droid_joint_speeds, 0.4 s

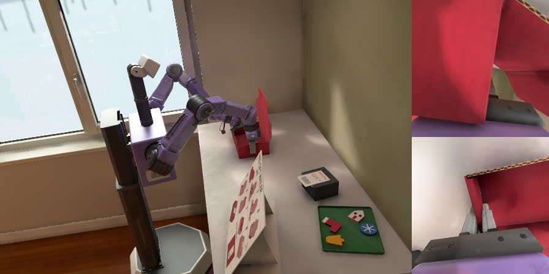R joints 138 -5 25 83 1 -69 60, 538 -70 841, 0 -4 -100, 16 99 -4, 14. L joints 138 31 26 119 -151 -41 136, 606 162 856, 85 -18 -49, 21 98 0, 6. Torso joints 593. Base. Camera 73 -1558 1825, 14 86 -49, 96 -23 -13

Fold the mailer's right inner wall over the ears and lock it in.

[0.15, 0.12, 0.07, 0.04, 0.06, -0.10, 0.00, 0.74, 0.01, 0.01, 0.00, 0.02, 0.00, -0.02, 0.00, 1.00, 0.001, 0.000, 0.000, 0.000]
